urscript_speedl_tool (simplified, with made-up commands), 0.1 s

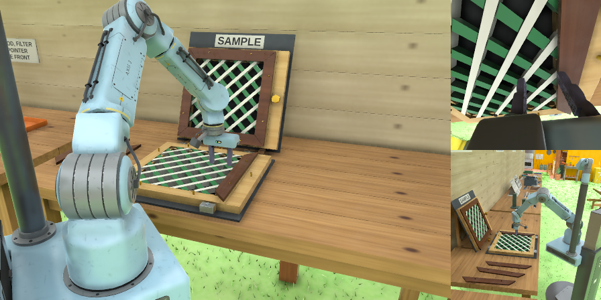R -36 452 1047, 0 100 0, 94 0 -34, 46. Base. Camera 524, 0 37 93, 100 0 0

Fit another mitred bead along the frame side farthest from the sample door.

speedl(in_tool([-0.001, -0.254, 0.004, 0.00, 0.00, 0.00]), a=5)
rq_move(92)
set_base([0.000, 0.000, 0.00])
